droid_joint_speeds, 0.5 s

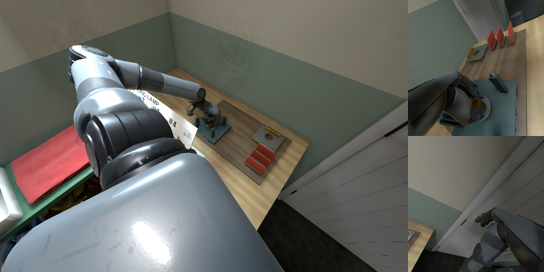R joints 105 45 -60 74 -105 92 -130, 601 1 561, 0 0 -100, 100 0 0, 96, tips 17 -13 122, 29 106 123, 6 107 125, -18 107 121. L joints -27 86 -9 102 111 -25 -46, 395 501 60, 1 0 -100, -89 46 0, 19, tips 17 -28 123, 25 -63 124, 6 -63 124, -14 -43 56. Torso joints 754. Base. Head 59 55. Camera 87 62 698, 30 49 -82, 86 -51 0

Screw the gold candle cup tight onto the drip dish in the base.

[0.00, 0.00, 0.00, 0.01, 0.00, 0.00, 0.00, 0.00, 0.000, 0.000, 0.000, 0.000, 0.000, 0.000, 0.000, 0.000, 0.000, 0.000, 0.000, 0.000, 0.62, -0.41, -0.02, -0.60, 0.14, -1.40, -1.49, 0.96, -0.003, 0.001, 0.000, 0.000, 0.000, 0.000, 0.000, 0.000, 0.000, 0.000, 0.000, 0.000, 0.001, 0.000, 0.000, 0.000, 0.00, 0.00]
